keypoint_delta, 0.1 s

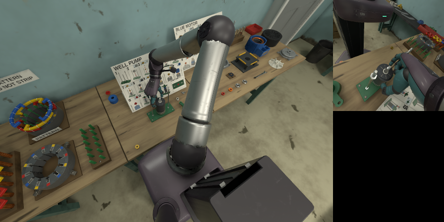R -45 656 439, 21 97 -11, -48 0 -88, 42, tips 15 7 118, 15 86 119, 6 44 72, -10 41 63, -22 40 56. Base. Head -31 60. Camera 779, 0 87 50, 100 0 0

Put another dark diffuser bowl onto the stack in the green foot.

R496451503497500495502500503t500500500i500500500m500500502r500500502l500500501 B500500499
